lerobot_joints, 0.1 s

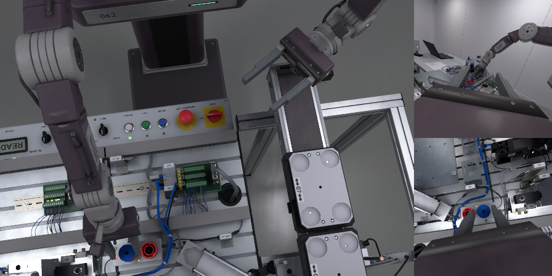R joints -2 74 67 0 14 -1, 640 -163 82, 42 2 -91, 5 -100 0, 47. L joints 50 59 125 72 88 -4, 380 179 309, 53 -85 -1, -85 -53 0, 70. Torso joints 771. Camera 680 29 1114, -26 3 -96, 14 99 0
{"right_j1.pos": -2.4, "right_j2.pos": 74.0, "right_j3.pos": 66.8, "right_j4.pos": 0.2, "right_j5.pos": 14.2, "right_j6.pos": -0.9, "right_grip.pos": 43, "left_j1.pos": 49.8, "left_j2.pos": 59.0, "left_j3.pos": 124.7, "left_j4.pos": 72.1, "left_j5.pos": 88.2, "left_j6.pos": -3.9, "left_grip.pos": 64, "t1.pos": 770.8}

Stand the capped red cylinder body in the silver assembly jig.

{"right_j1.pos": -2.4, "right_j2.pos": 66.0, "right_j3.pos": 75.5, "right_j4.pos": 0.2, "right_j5.pos": 13.7, "right_j6.pos": -0.9, "right_grip.pos": 43, "left_j1.pos": 49.8, "left_j2.pos": 59.0, "left_j3.pos": 124.7, "left_j4.pos": 72.1, "left_j5.pos": 88.2, "left_j6.pos": -4.0, "left_grip.pos": 64, "t1.pos": 770.8}
